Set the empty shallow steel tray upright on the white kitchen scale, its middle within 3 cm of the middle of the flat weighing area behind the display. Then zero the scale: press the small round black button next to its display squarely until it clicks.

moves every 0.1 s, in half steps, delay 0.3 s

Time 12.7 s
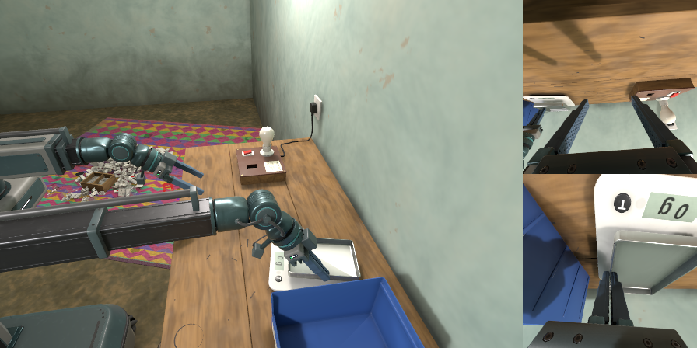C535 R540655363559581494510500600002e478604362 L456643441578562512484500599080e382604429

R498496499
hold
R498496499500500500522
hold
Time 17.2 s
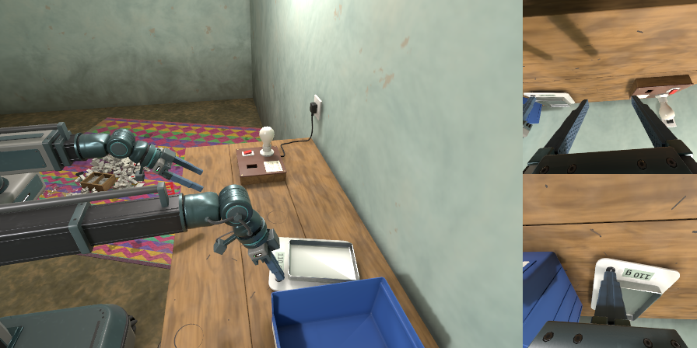C535 R513659367537593500500500600000e465600361 L456639441578561512484500599080e382600429

hold
hold
R497492501500500491500
R496484500501500480540
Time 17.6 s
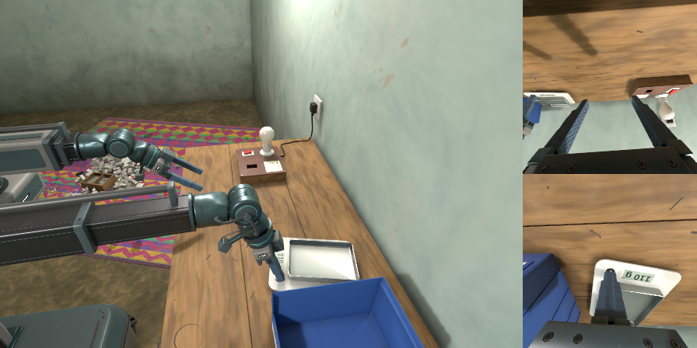C535 R513660367532595500500500600000e469600361 L456639441578561512484500599080e382600429

R489472499500500473540
R477466498500500469540
R448466493501500471540
R420470486500500478540
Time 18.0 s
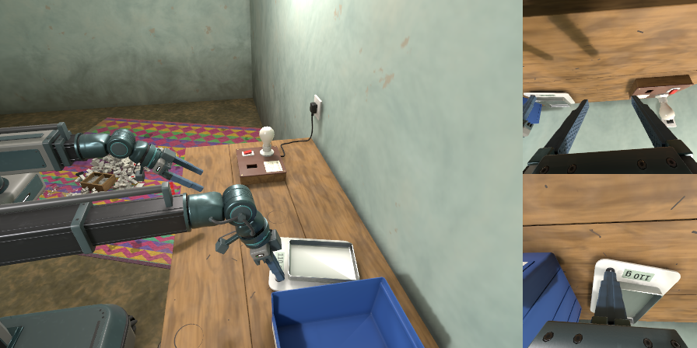C535 R513658367540591500500500600000e461600361 L456639441578561512484500599080e382600429

R408476484499500484532
R409482485499500488500
R427488489501500494500
R450490493500500496500
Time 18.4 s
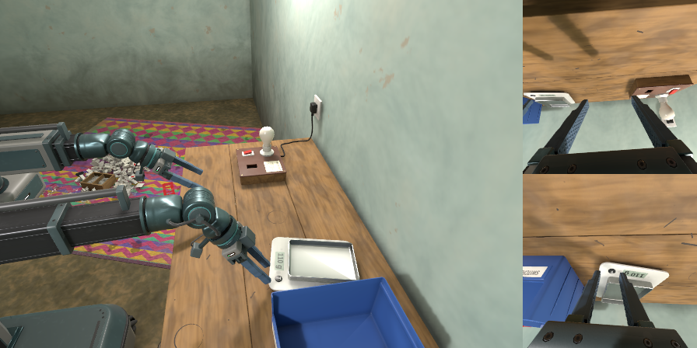C535 R499652365557582500500500600049e436600358 L456639441578561512484500599080e382600429

R475494497
hold
hold
hold
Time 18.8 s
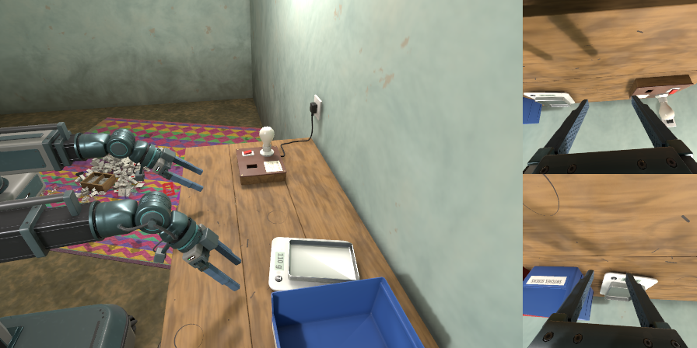C535 R486650362561579500500500600060e424600356 L456639441578561512484500599080e382600429

hold
hold
hold
hold
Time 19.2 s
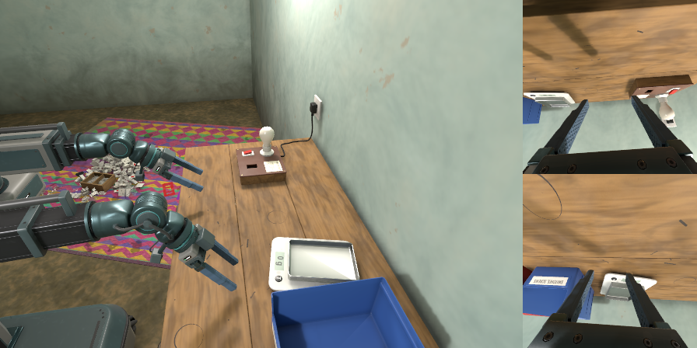C535 R486650362561579500500500600060e423600356 L456639441578561512484500599080e382600429

hold
hold
hold
hold
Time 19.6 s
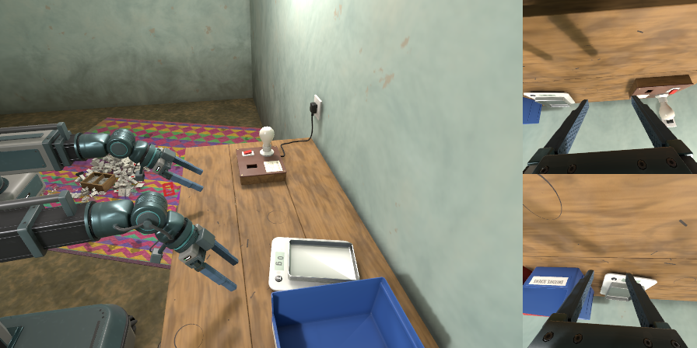C535 R486650362561579500500500600060e423600356 L456639441578561512484500599080e382600429

hold
hold
hold
hold
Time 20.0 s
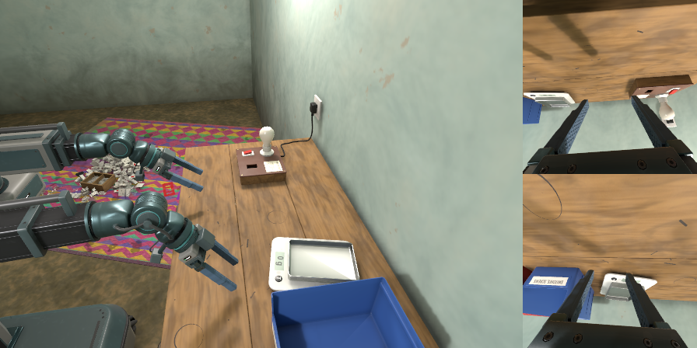C535 R486650362561579500500500600060e423600356 L456639441578561512484500599080e382600429

done
